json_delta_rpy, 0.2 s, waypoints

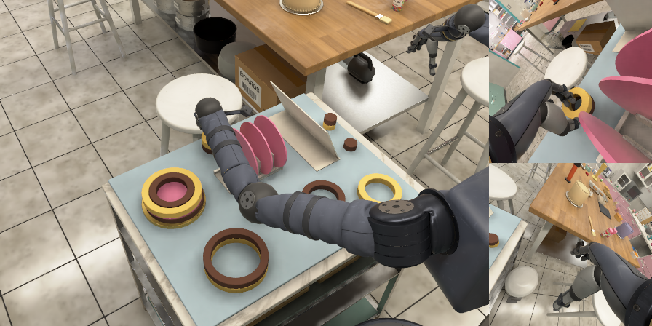R 660 -230 262, 0 0 -100, 100 0 0, 96, tips 15 -12 123, 21 106 124, 4 106 125, -13 107 122, -28 104 102. L 718 404 83, 0 0 -100, -98 20 0, 29, tips 15 -24 124, 24 -68 125, 6 -69 125, -10 -40 66, -22 -39 59. Base. Camera -323 652 1128, 64 -21 -74, -31 -95 0

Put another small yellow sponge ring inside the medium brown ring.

{"right": {"position": {"x": -0.1, "y": 0.3, "z": 0.1}, "thumb": {"thumb_x": -0.1, "thumb_y": 0.0, "thumb_z": 0.0}}, "left": {"position": {"x": 0.5, "y": 1.0, "z": -15.2}, "rotation": {"roll": -0.1, "pitch": 0.1, "yaw": -0.1}, "grip": 0.24, "thumb": {"thumb_x": 0.0, "thumb_y": -5.0, "thumb_z": 0.0}, "index": {"index_x": 0.0, "index_y": 4.0, "index_z": 0.0}, "middle": {"middle_x": 0.0, "middle_y": 5.0, "middle_z": 0.0}, "ring": {"ring_x": 0.0, "ring_y": -0.1, "ring_z": -0.3}, "little": {"little_x": 0.3, "little_y": -0.2, "little_z": -0.1}}, "base": {"forward": 0.0, "left": 0.1, "turn_left": 0.0}}
